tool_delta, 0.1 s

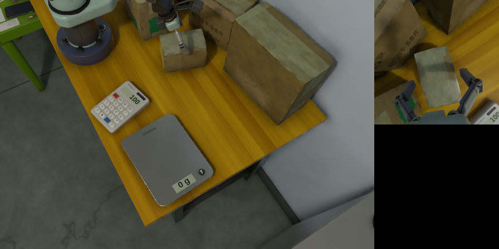R 4 711 615, 37 93 7, 19 0 -98, 92. Camera 808, 2 90 43, 100 -2 0

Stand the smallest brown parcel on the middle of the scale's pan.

R493501522500500500500
